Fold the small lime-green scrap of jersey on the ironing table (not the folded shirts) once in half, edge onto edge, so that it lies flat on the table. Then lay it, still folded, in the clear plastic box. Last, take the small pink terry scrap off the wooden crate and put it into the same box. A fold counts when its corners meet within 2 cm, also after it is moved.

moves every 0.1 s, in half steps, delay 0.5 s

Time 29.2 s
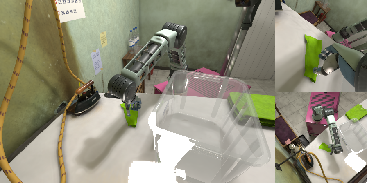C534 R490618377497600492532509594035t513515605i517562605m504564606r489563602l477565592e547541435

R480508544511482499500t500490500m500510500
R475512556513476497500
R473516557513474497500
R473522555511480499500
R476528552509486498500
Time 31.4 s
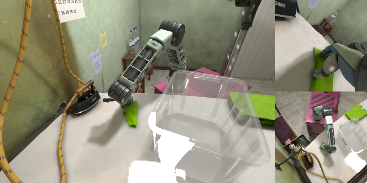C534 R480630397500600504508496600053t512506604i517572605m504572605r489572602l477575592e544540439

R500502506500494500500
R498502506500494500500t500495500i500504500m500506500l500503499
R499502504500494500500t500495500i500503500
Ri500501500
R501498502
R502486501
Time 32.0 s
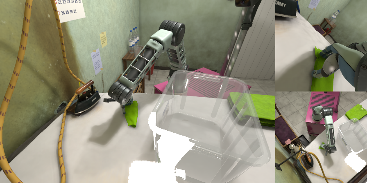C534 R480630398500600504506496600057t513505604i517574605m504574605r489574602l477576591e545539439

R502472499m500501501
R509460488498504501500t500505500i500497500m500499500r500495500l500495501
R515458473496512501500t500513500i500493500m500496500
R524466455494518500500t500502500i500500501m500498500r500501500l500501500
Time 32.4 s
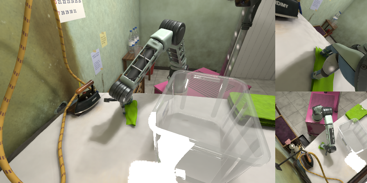C534 R479630398500600504503496600063t512501604i517577605m503578605r489576602l477578591e545539440

R529478444489524501500i500502500l500503500
R532484440489524501500
R529484444489522501500l500501500
R525484451489520501500
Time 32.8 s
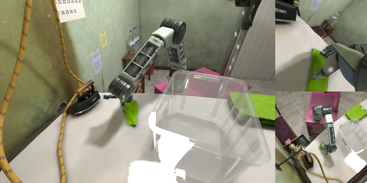C534 R480624396500600503506497600062t513502604i517575605m503578605r489574602l477575592e546537441

R520488462491518502500
R512492478496510501500
R506496493
hold
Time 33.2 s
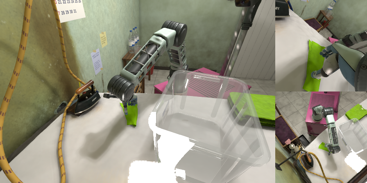C534 R486620384499600496522504597060t512503604i517576605m503576605r489576602l477576592e547540437

hold
hold
R502502499502504499500t500509500i500491500m500492500r500492500l500493501
R505508497507510498500t500512500i500488500m500488500r500489500l500489501
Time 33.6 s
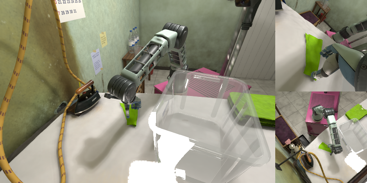C534 R489618377497600492532509594061t512503604i517576605m503577605r489576602l477578591e547542435

R505516495509512496500t500512500i500488500m500488500r500489500l500488500
R505522495509512496500t500502500i500499500m500499500l500495500
R505526495509514496500t500507499i500497499m500499499r500496500l500497500
R505530495507512496500t500499500i500499500m500499500
R504530499t500504500i500496500m500496500
R502526501502502501500t500501500
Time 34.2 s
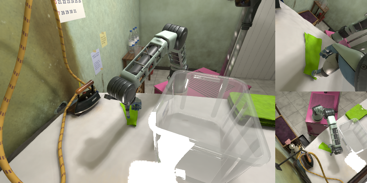C534 R490619376498600494535506593048t513509605i517569605m504570606r489570603l477571592e547543433

R502514501t500505500m500499500
Rt501510498i500496499m500498499r500495500l500495500
Rt500499500i500501500m500499500r501500500l501500500
Ri500501500l500501500
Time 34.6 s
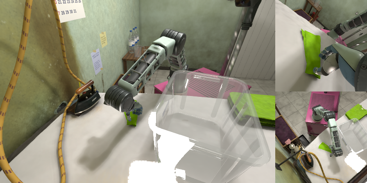C534 R491625375501600501544499590036t513516604i517564605m504566605r489563603l477565592e544549429

hold
Rl500501500
R501502502
hold
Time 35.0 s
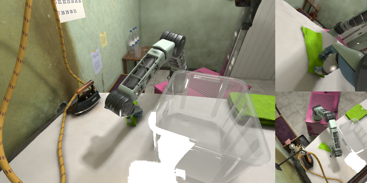C534 R491629375500600502545498589029t513520604i517561605m504563605r489562603l477563592e544550427

R499502502
R500502500
R502504501
R502504501
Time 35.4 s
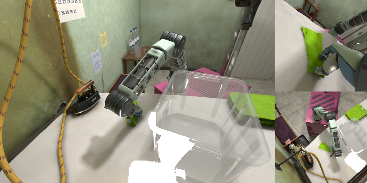C534 R491629375500600502545498589033t512517604i517562605m504562605r490562603l477564592e544550427

hold
hold
hold
hold
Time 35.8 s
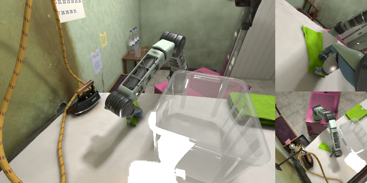C534 R491630375500600502545498589033t512516604i517562605m504562605r490563603l477564592e544550427

R501504502t500505500i500496500m500495500r499494500l500496500
hold
R503502505r500494500l500496500
R503502505t500505500i500496500m500495500r500494500l500495500
R503502505i500496500r500494500l500495500
R503502505t500504500m500496500r500494500l500495500
R503502505t500505500i500496500m500495500r500494499l500495500
R503502505t500505500i500496500r500494499l500494500
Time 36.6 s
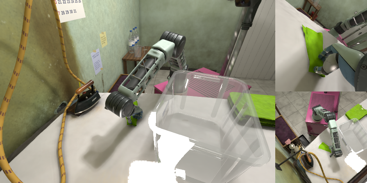C534 R491630375500600502545498589028t512519604i517559605m504559605r489558603l477561592e544550427

R505502505t500506500i500496500m500495500r500494500l500494500
R505502505t501506500i500496500m500495500r500495500l500494500
R503502505t501507499i500496500m500495500r500495500l500494500
R503502505t500507499i500496500m500495500r500494500l500494500
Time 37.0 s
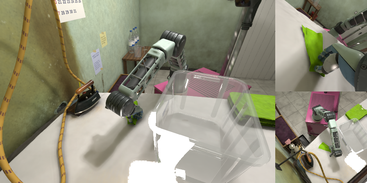C534 R492630376500600502545498589021t512521605i517555605m504555605r489551603l477555592e544550428

R503502505t500507499i500495500m500495500r500495500l501494500
R503502505t500505500i500495500m500495500l501495500
R503502505t500505500i500495500m500495500
Rt500507500i500494500m500495500
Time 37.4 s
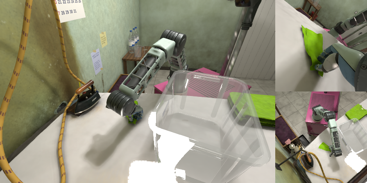C534 R492630377500600502545498589012t512526605i517551605m504549605r489544602l476548592e545549428

Rt501503499i500494499m500494499
Ri500493498m500494499
Rt501510498i500496499m500498499
Rt501517496i499494498m500498498
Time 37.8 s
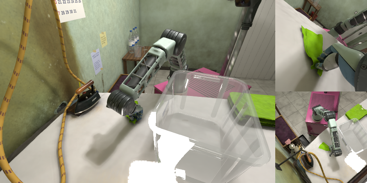C534 R492630378500600502545498589004t512529605i517546606m504545606r489539602l477541592e545548429

Rt502523493i499492497m500497498
Rt502523492i499490496m500495497
hold
R501496504498500499500t502522492
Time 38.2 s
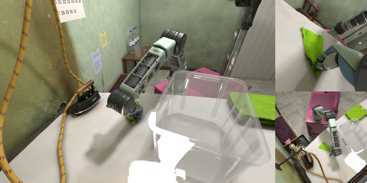C534 R492630378500600502545498589001t512528606i518543606m503541606r489538602l477540592e545548429

R506476510493496502500
R509456515488494505500
R508446517488494507500
R507454514490494506500
R504472507
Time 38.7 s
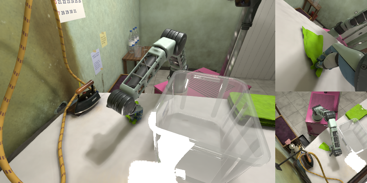C534 R492630378500600501545499589000t512531606i518544606m502542605r489538602l477540592e545548429

R501490504
hold
hold
hold
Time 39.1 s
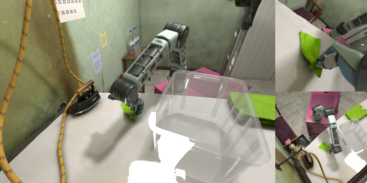C534 R494621380497600494541507591000t512532606i518543606m502542606r489538602l477540592e549541435

R502466517494494500500
R502434532489488503500
R501416542488484505500
R501414542489480503500
R503410536487474503500
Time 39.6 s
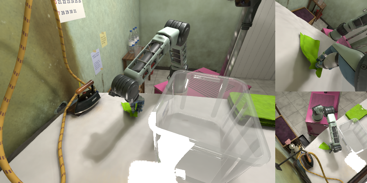C534 R494619381496600493540508591000t512532606i518543606m502542606r489538602l477540592e550539437

R505410528487466503500
R506416516487462501500
R508422508490458499500
R510430503492458500500
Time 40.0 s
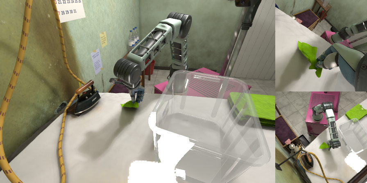C534 R494606387495599485531516594000t512532606i518544606m502542606r489538602l477540592e554531446

R511434499490456499500
R511434497490456497500
R514434495492456498500
R514436493494456498500
